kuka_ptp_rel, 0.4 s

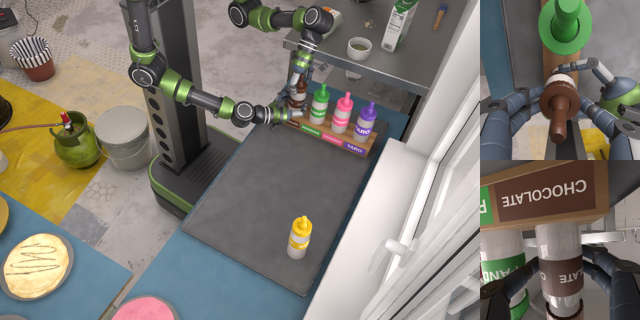R joints -21 -12 85 108 -22 150, 432 88 99, 12 97 -21, -99 12 0, 48, tips 0 -31 144, 12 34 148, -12 33 147. L joints -10 -1 117 40 -103 114, 431 91 168, 0 0 -100, 2 -100 0, 43, tips 0 31 144, 12 -30 146, -12 -28 146. Torso joints 694. Base. Camera 892 -894 1137, -36 49 -79, 81 59 -1

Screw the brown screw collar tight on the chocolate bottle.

R: GRIP(50.1)
R: SET_thumb({thumb_x 0.0, thumb_y -22.8, thumb_z 5.2})
R: SET_index({index_x 0.0, index_y 24.0, index_z 6.0})
R: SET_middle({middle_x 0.0, middle_y 20.8, middle_z 4.8})
L: PTP_REL {A1 0.08, A2 -0.01, A3 0.33, A4 0.06, A5 0.17, A6 0.79}
L: GRIP(28.1)
L: SET_thumb({thumb_x 0.0, thumb_y 3.7, thumb_z 2.3})
L: SET_index({index_x 0.0, index_y -4.3, index_z 1.9})
L: SET_middle({middle_x 0.0, middle_y -2.5, middle_z 1.4})
